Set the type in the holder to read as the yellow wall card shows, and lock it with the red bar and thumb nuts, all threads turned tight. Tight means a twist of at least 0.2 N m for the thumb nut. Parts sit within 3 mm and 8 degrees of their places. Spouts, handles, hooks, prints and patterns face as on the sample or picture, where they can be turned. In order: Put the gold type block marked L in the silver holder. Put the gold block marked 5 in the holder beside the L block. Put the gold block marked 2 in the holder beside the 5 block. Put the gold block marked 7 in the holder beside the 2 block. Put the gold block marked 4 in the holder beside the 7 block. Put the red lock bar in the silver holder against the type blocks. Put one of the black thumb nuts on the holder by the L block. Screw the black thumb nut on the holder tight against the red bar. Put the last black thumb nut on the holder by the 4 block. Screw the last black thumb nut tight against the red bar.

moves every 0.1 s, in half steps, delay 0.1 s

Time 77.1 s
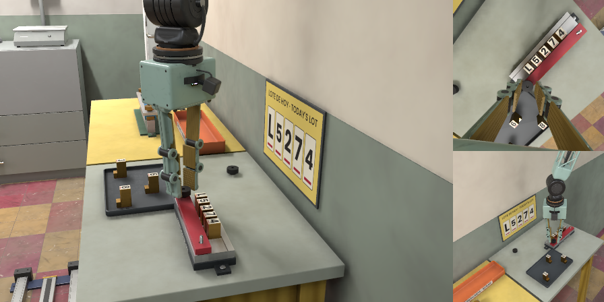C520 R479589455500600501435501424033e454398409

R516500501
R494500519
R476502526
R465502533
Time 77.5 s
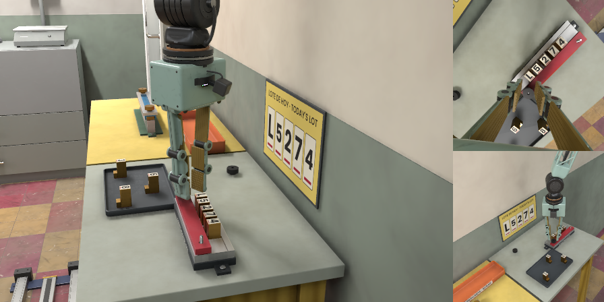C520 R480589455499600500435500424033e454399410

R466502531
R474500517
R484500499
R506500481
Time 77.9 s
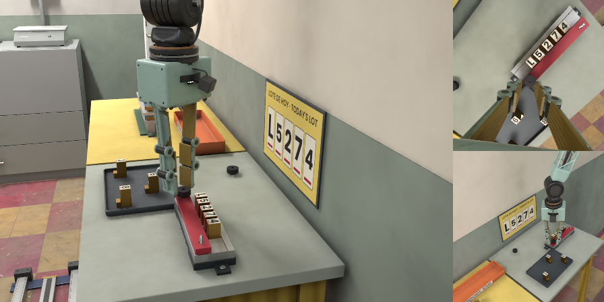C520 R474590460500600500435500424033e450399412

R526500472
R537500466
R534500466
R525500482
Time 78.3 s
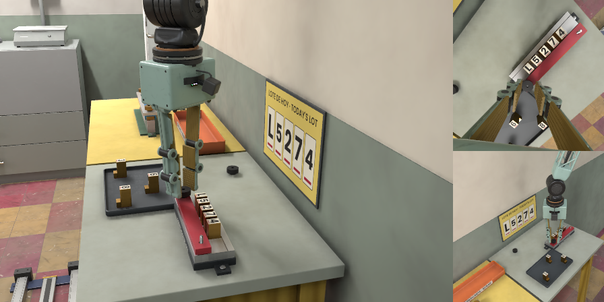C520 R478590455500600501435501424033e453399410

R514500502
R495500520
R476500526
R465500533
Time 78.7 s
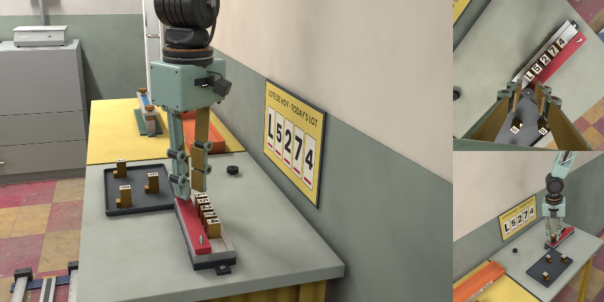C520 R480590455499600500435500424033e454399410

R463500531
R474500517
R486500498
R508500480
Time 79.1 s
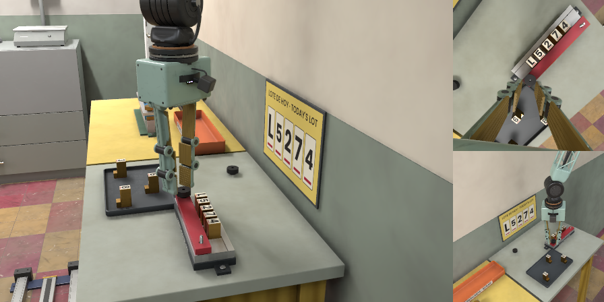C520 R474590460500600500435500424033e450400412

R526500472
R530500468
R524500474
R513500482
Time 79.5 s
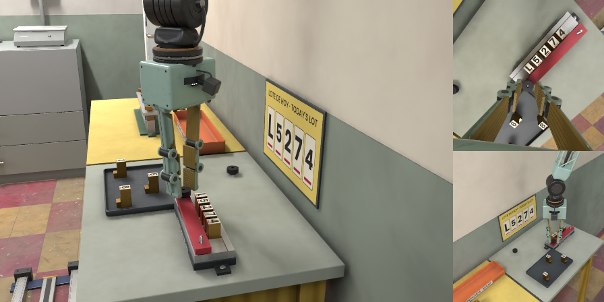C520 R478590455500600501435501424033e454399409

R507502490
hold
hold
R492500509
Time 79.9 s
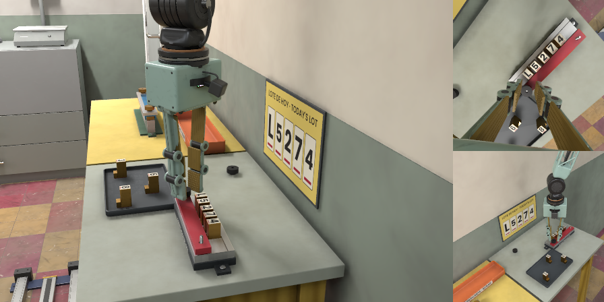C520 R480590454500600501435501424033e454399409

R484500518
R487500518
hold
hold
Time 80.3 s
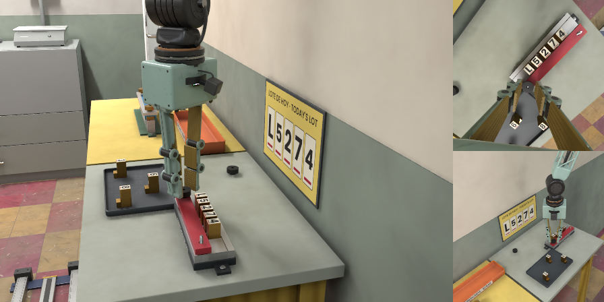C520 R478590456500600500435500424033e453399410

hold
hold
R500500500500500500492
hold
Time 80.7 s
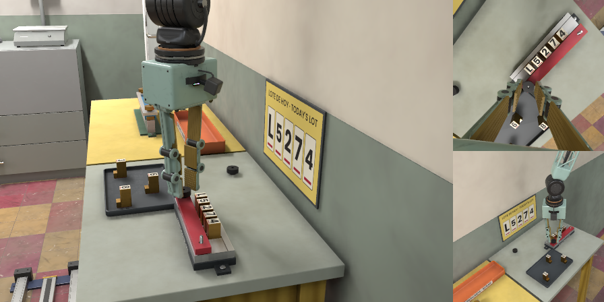C520 R478590456500600500435500424033e453399410

hold
R500500500500500500495
hold
hold
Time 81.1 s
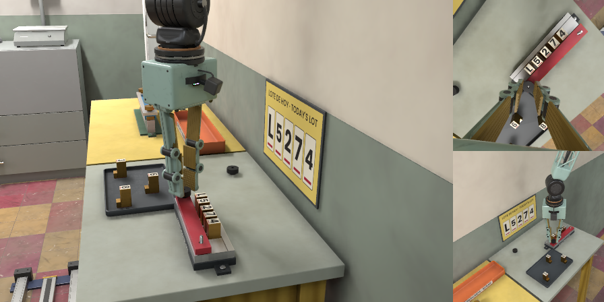C520 R478590456500600500435500424027e453399410

R500500500500520500500
R500500500500540500500
R500500500500552500500
R500500500500554500500
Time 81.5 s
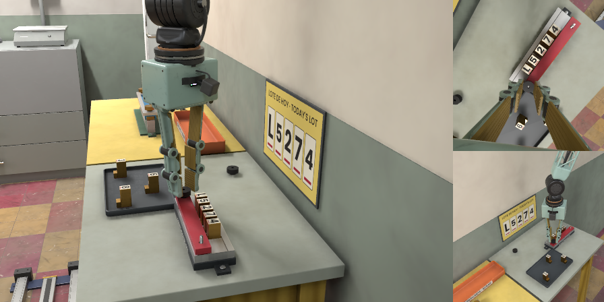C520 R478590456500600500423500436027e453399410

R500500500500548500500
R500500500500540500500
R500500500500524500500
hold
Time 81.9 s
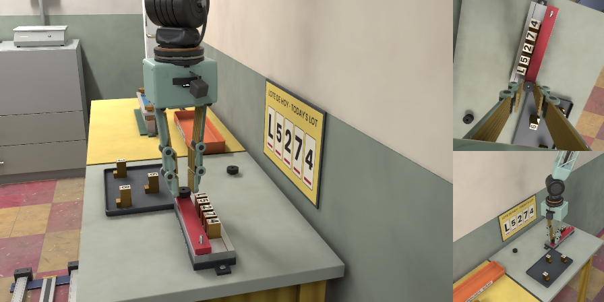C520 R478590456500600500407500462027e453399410

hold
R500500500500504500510
R500500500500504500506
hold
hold
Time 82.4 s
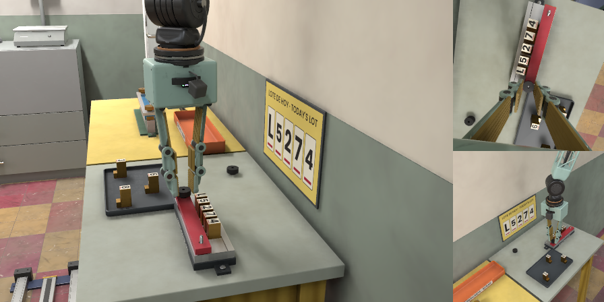C520 R478590456500600500407500463031e453399410

hold
hold
R500484500
R503470506500500500509
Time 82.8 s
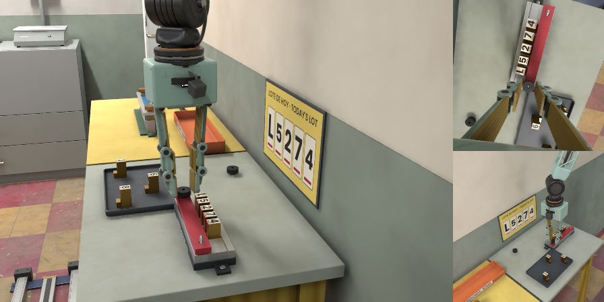C520 R478589456500600500407500464033e452399410

R514464529
R528474555
R540488580499498501500
R546496594500496500500
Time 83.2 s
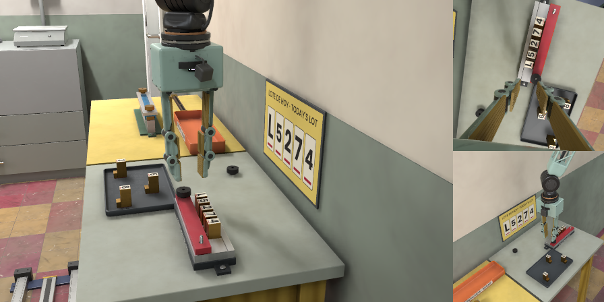C520 R483583466500600500407500464042e452399410

R549504603
R549504603501498499500
R549506600503498500500
R549506600504496498500
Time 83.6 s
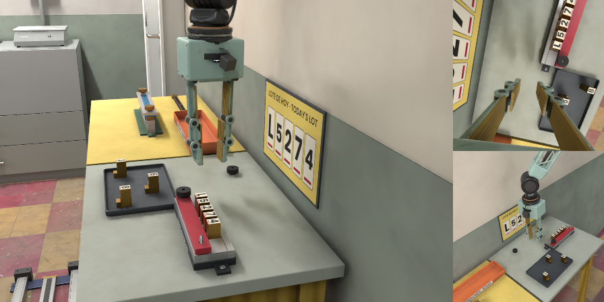C520 R493583487499600498407498462042e457410420

R549506600
R546508597
R537528575504498498500
R523548549
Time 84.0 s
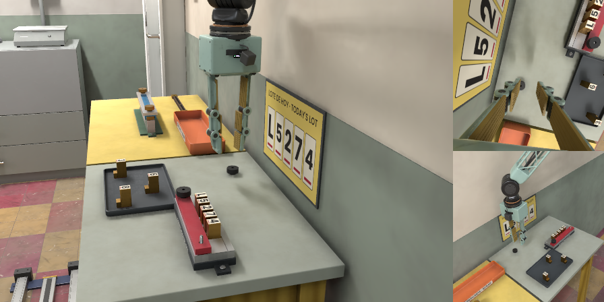C520 R502585505499600498408498461042e461423429

R509550522
R503536508
R499518499
R500508500
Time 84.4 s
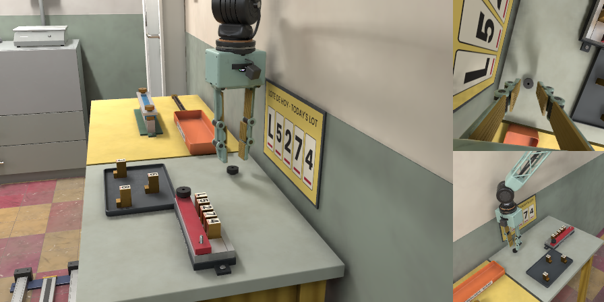C520 R503593508499600499408499460042e463429432

hold
hold
R500512500
R499526501
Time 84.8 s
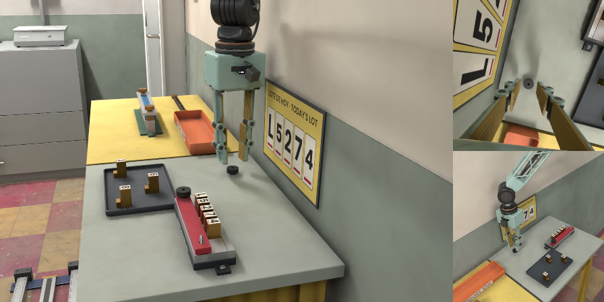C520 R503594508499600500408500460042e463429432

R499532501
R500524500
R499512499
R500506500
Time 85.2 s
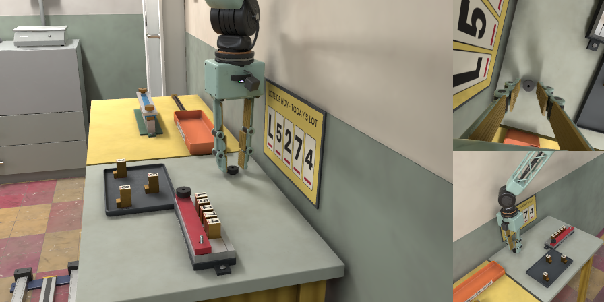C520 R503599508499600500408499460042e464432434

hold
R500500500501500499483
hold
R500500500
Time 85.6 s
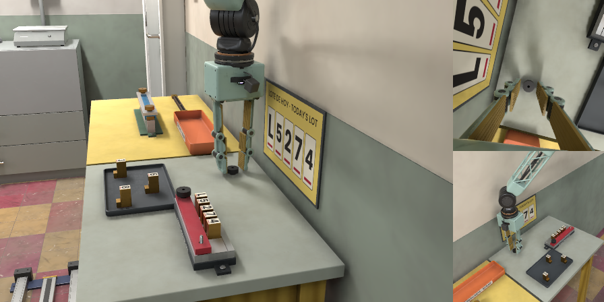C520 R503599508500600501408500460042e464432434

hold
R500502500499500501493
hold
hold
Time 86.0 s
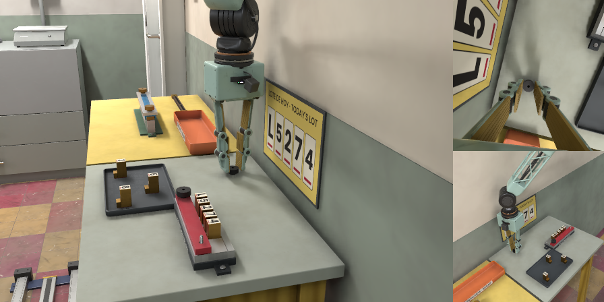C520 R503599509500600500408500460028e464432434

hold
R500486500
R500468500
R500440500
R500426494
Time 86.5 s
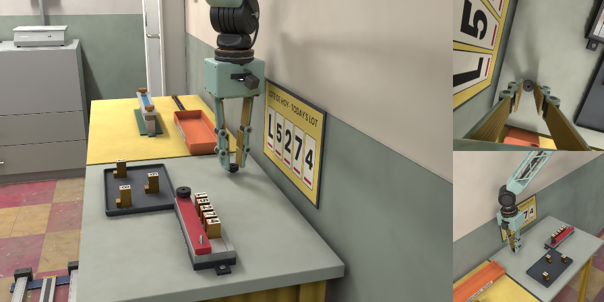C520 R503596509500600500408500460028e463430433

R496426469
R492442441
R487470414499498501500
R485488399
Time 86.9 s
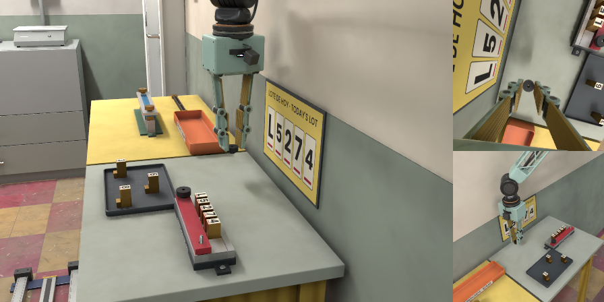C520 R502582501500600502408501460028e460415422

R486500392497498500500
R484500390
R483500389
R484500390496498502500
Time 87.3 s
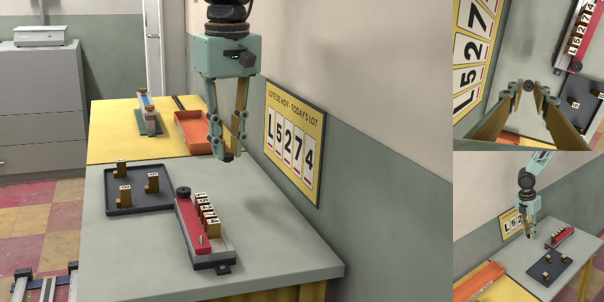C520 R499581478501600503409502459028e459404411

R484500393
R484500390
R484500390
R484500390496498502500
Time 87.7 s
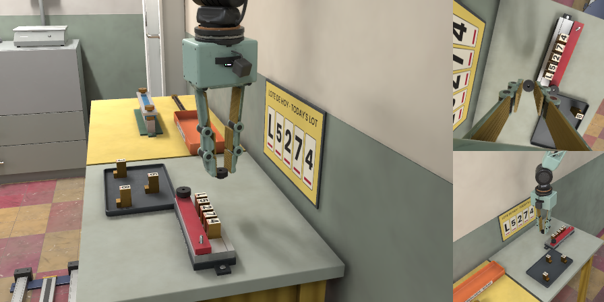C520 R495581456501600503409502458028e460395401

R483500392
R484502393
R484500390494498500500
R484502393
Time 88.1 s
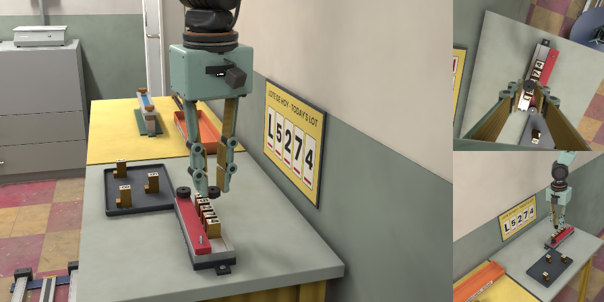C520 R492581433500600503410502457028e461389391

R485504404
R488510421
R492518452
R498524482496500502500
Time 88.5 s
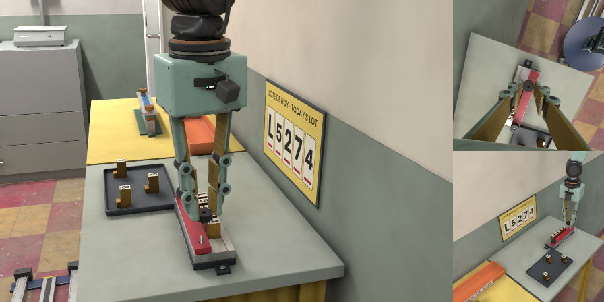C520 R489582415501600502410501456028e464386385

R500518497
hold
R500500500
hold
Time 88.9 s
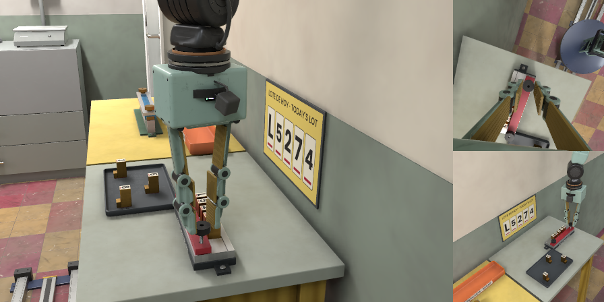C520 R489585414500600500410500456028e465388386

hold
hold
R500502500
R500506500
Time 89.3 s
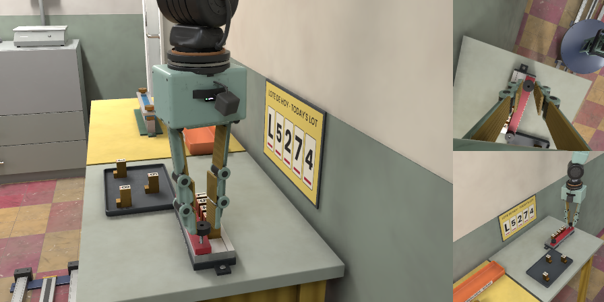C520 R489585414500600500410500456028e465388387

R500510500
R500512500
R500514500
R500500500
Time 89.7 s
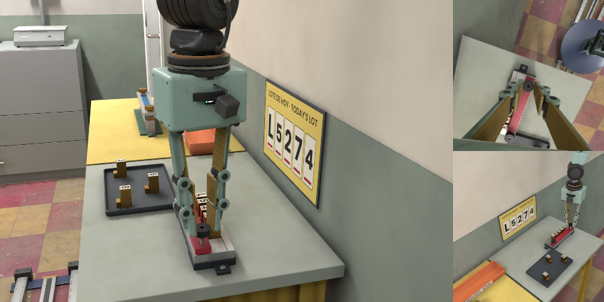C520 R489586414500600501410500456028e466389387

hold
hold
hold
hold
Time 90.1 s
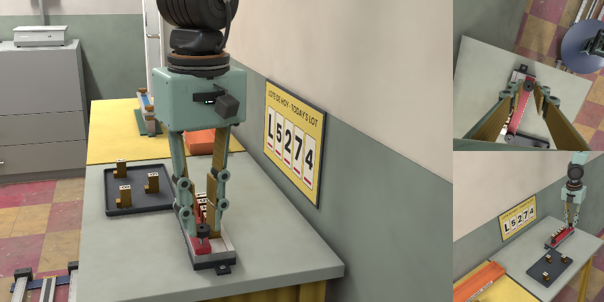C520 R489586414500600500410500456028e466389387

hold
hold
R499496501
R499492501
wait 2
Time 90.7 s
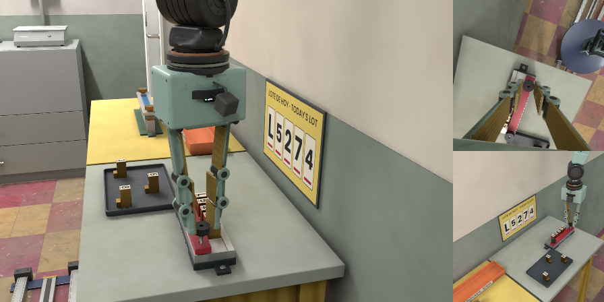C520 R489585414500600500410500456028e465388387

hold
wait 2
R501504499
R501510499
R501514501
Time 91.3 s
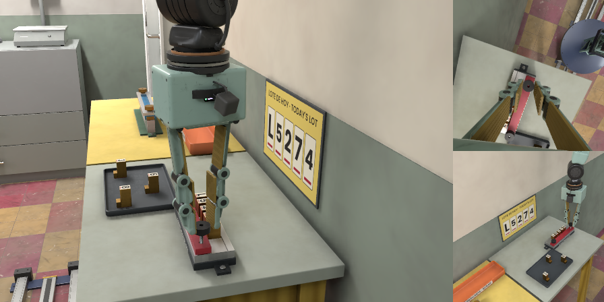C520 R489586414500600500410500456028e466389387

R500512500
R500516500
hold
hold
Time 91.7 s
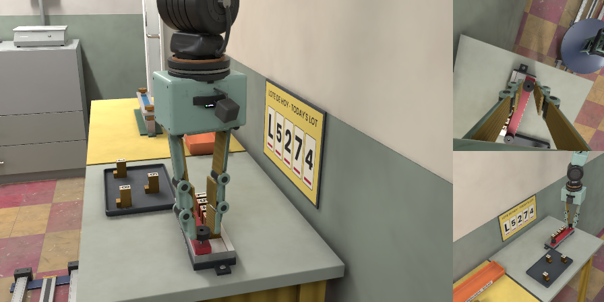C520 R489588414500600500410500456028e467391389

R500500500
hold
R501500499
hold
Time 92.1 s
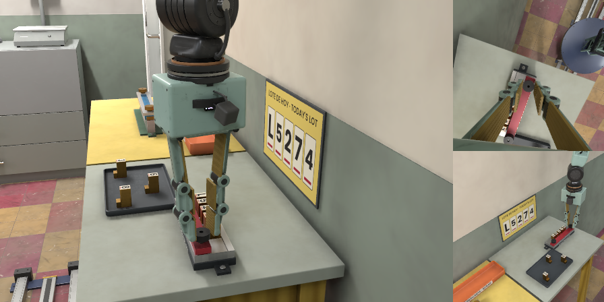C520 R489589414500600500410500456028e467391389

hold
hold
R501500499500516500500
R501500499500534500500
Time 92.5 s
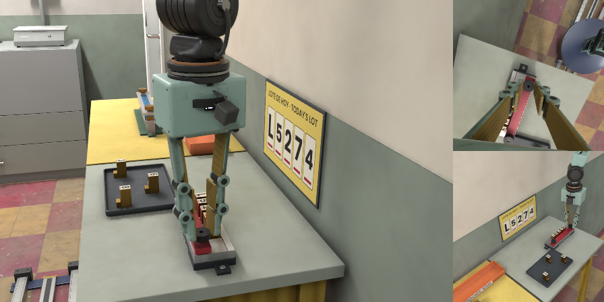C520 R489589414500600501410500456028e467391389

R501500499500556500500
R501500499499574501500
R501500499499582501500
R501500499500580500510
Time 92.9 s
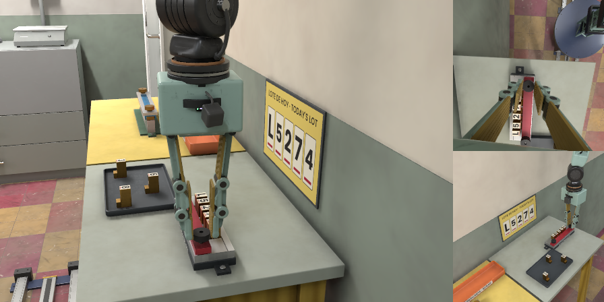C520 R489589414500600501400500491028e467391389

R501500499500556500505
R501500499499532501500
hold
R500500500500504500500
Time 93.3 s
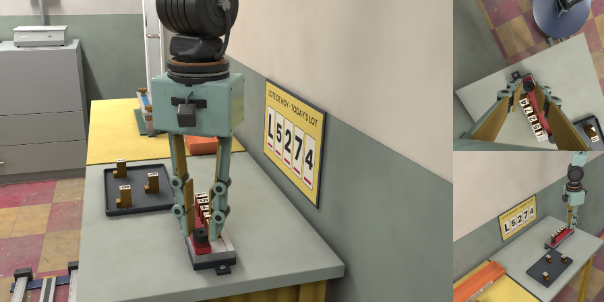C520 R489589414500600500406500533033e467391389

hold
hold
hold
hold
R511500515
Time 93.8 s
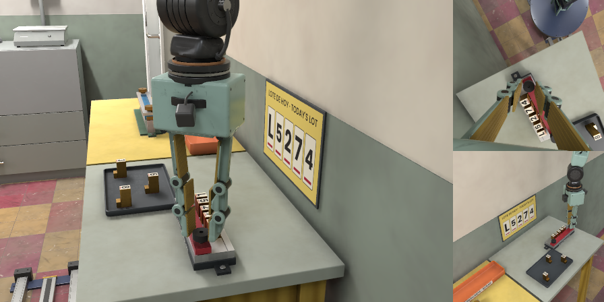C520 R489589414500600500406500534034e467391389

R518500530
R511502529
R493502513
R485500486
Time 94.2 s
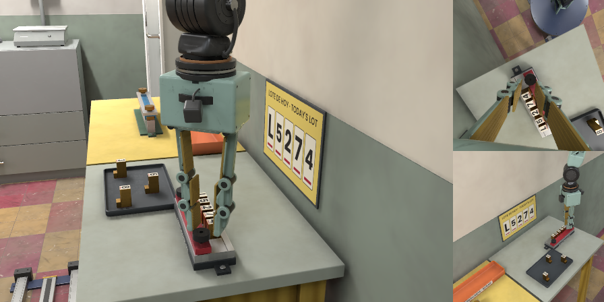C520 R491589418499600500406499534034e467392390

R482500467
R483500454
R484500458
R497500470
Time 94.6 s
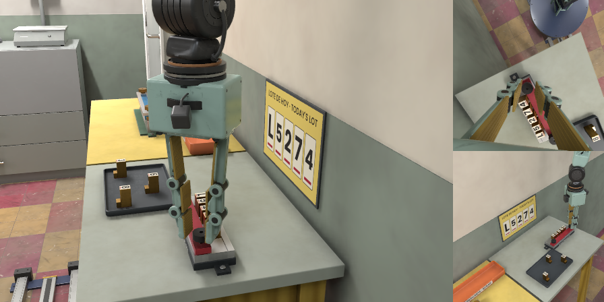C520 R487589411500600501406500534033e467390388

R511500488
R518500513
R517500535
R522500547
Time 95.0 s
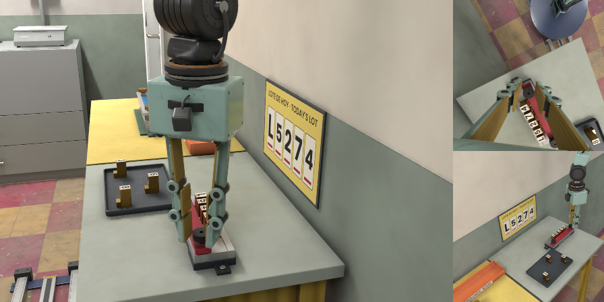C520 R488589411499600500406499533034e468390387

R519500545
R508500532
R496500516
R485500489
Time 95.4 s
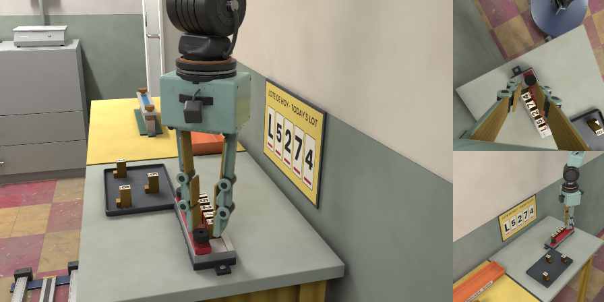C520 R490589418499600499406499534033e467392391

R483500468
R484500455
R486500457
R497500470
